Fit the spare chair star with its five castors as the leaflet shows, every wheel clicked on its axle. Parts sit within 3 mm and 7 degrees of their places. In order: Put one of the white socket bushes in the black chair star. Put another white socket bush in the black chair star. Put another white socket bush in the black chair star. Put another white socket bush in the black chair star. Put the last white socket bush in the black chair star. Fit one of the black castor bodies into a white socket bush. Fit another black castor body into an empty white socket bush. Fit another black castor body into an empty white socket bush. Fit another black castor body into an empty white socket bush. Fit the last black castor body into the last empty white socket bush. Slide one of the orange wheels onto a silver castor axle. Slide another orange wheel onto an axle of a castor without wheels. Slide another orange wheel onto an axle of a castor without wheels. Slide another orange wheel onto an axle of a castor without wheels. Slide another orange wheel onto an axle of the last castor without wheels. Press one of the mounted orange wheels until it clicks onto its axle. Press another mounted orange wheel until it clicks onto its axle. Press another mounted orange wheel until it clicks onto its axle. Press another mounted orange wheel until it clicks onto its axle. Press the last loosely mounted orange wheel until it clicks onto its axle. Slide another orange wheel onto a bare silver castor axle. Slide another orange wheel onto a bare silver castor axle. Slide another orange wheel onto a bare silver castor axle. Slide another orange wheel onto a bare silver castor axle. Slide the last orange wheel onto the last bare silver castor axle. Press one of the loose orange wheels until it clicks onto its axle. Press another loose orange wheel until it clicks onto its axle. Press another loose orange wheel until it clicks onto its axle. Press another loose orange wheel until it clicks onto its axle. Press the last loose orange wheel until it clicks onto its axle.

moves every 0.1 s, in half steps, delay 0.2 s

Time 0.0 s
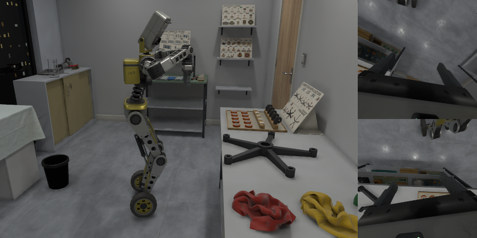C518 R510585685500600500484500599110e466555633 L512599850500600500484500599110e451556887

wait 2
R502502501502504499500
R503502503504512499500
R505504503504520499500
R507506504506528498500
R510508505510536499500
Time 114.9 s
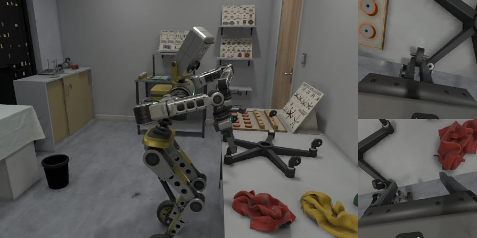C518 R556616514537593495487500401110e465581517 L576630646527596497488501401013e579566716

hold
hold
L500500500
hold
hold
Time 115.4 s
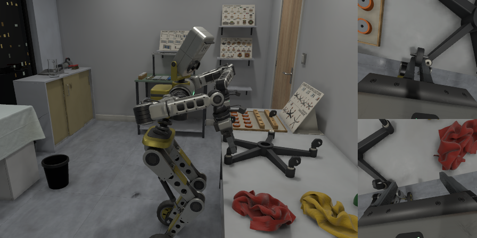C518 R556616514537593495487500401110e465581517 L574630644526596497488500401013e580566714

L496500490
L492502479
L485506462
L482508452
L482512457500502500500
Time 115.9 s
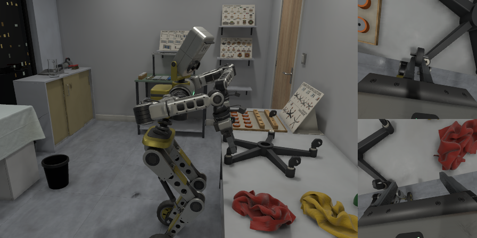C518 R556616514537593495487500401110e465581517 L572630641526596497488500401013e580566711

L487516468
L492522484
L497528495
L500530500501500502500
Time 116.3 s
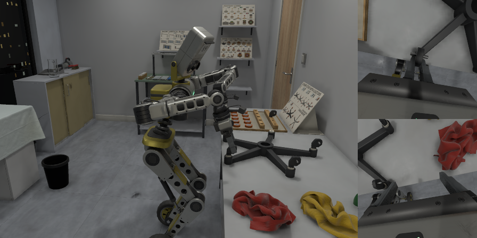C518 R556616514537593495487500401110e465581517 L569634632526596497487501401013e583568699

L500530500
L500524500500500500500
L500514500
L500506500
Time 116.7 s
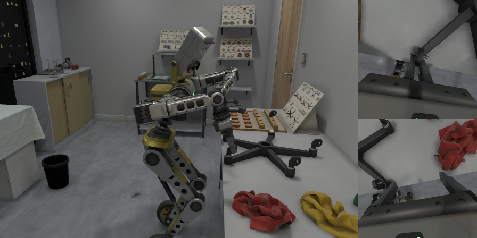C518 R556616514537593495487500401110e465581517 L569640632526597498487501401013e584571698

hold
hold
L498500501500500500509
hold
L500498500500500500539
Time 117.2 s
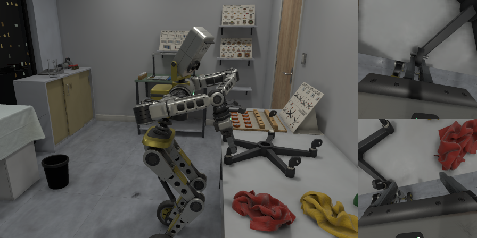C518 R556616514537593495487500401110e465581517 L569641632526597497487501401013e584572698

hold
hold
hold
hold
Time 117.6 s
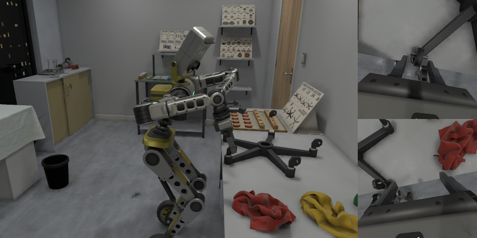C518 R556616514537593495487500401110e465581517 L569641632526597497487501401052e584572698

hold
L497492499
L494480502
L489460502e492470503
L492448505
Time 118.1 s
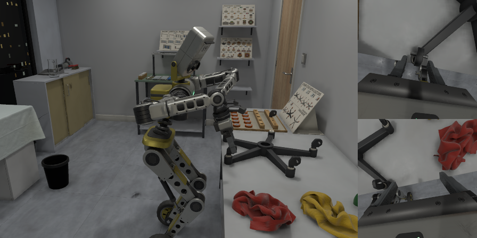C518 R556616514537593495487500401110e465581517 L569640632526597497487501401052e584571698

L506450520
L527464539501500497500
L557480563500500493500
L579494583499500491500
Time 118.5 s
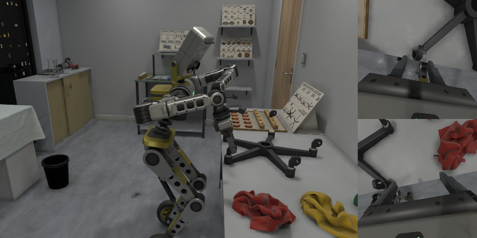C518 R556616514537593495487500401110e465581517 L568631634526596497487501401052e582565701

L590502592498500489500
L591502594498500489497
L592502593500500488500e449524603
L593502595500500488500e444518590
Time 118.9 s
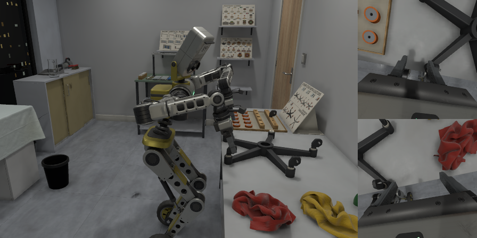C518 R556616514537593495487500401110e465581517 L583628651532595496487500401052e577568723

L593502595500498488500
L592502593498498489500
L591504594499500491500
L592502596501500490500
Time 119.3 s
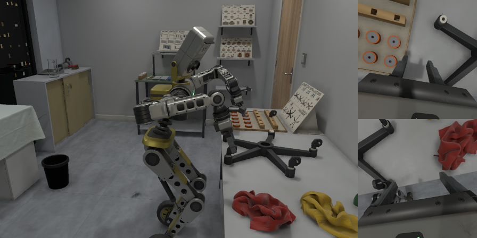C518 R556616514537593495487500401110e465581517 L606629673540591495488500401049e562574747

L591502594500500488500
L592500593500500488500
L592500593498500489500e484508512
L592502593498500489500e489506509
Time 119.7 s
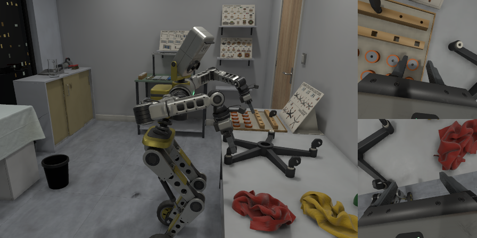C518 R556616514537593495487500401110e465581517 L625630694546588494488500401049e555579754

L592500593500500488500e500504500
L589504588498500489500
L580508574498500489500
L568512559499500491500
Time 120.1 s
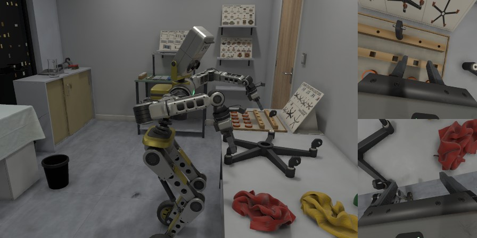C518 R556616514537593495487500401110e465582517 L645630714553585494488500401049e554580754

L547514537
L529512515
L513506501
hold
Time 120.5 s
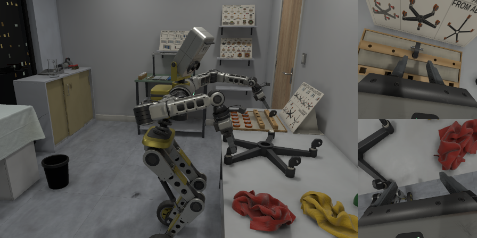C518 R556616514537593495487500401110e465582517 L657633726556582493487500401049e558582752

hold
hold
hold
hold
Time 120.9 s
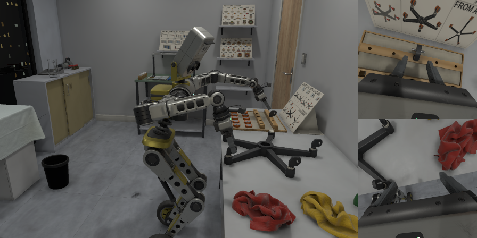C518 R556616514537593495487500401110e465582517 L658633726557582493488500401049e559582751

hold
hold
L501500497
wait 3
L503504501
L507512500
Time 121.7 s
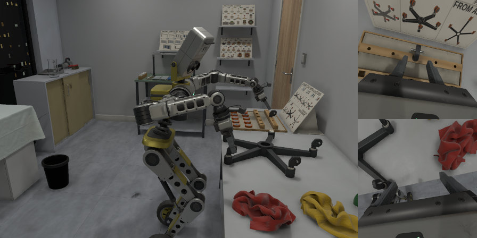C518 R556616514537593495487500401110e465582517 L658633725557582493487500401049e559582751

L512524500
L515532498
L518536495
L519534497
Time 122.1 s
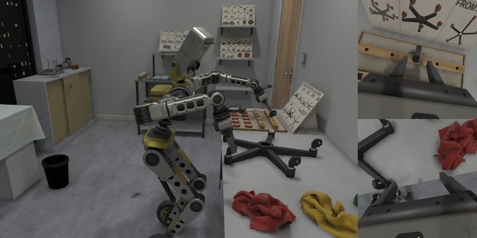C518 R556616514537593495487500401110e465582517 L660637725557582493488500401049e560583750

L513526499
L507516500499500498460
L503506498499500498460
L502502499500500500460
